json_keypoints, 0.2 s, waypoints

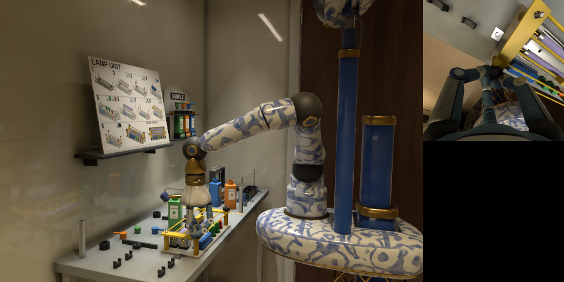R 346 346 74, -1 0 -100, 0 -100 0, 14, tips 0 -13 144, -14 9 131, -10 -12 137. Base. Camera -32 1228 430, 35 -93 -8, -94 -35 0
{"arm": {"points": [347.2, 346.0, 194.1, 346.0, 362.6, 74.1, 346.0, 329.0, 74.2], "thumb": [0.0, -12.9, 143.8], "index": [-13.6, 8.6, 131.4], "middle": [-9.9, -11.8, 137.0]}, "base": [0.0, 0.0, 0.000]}

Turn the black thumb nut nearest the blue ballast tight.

{"arm": {"points": [347.6, 341.7, 194.9, 346.4, 358.0, 74.8, 346.4, 324.4, 75.0], "thumb": [0.0, -18.9, 145.8], "index": [-0.6, 17.6, 140.4], "middle": [-14.9, 7.2, 145.0]}, "base": [0.1, 0.1, 0.000]}
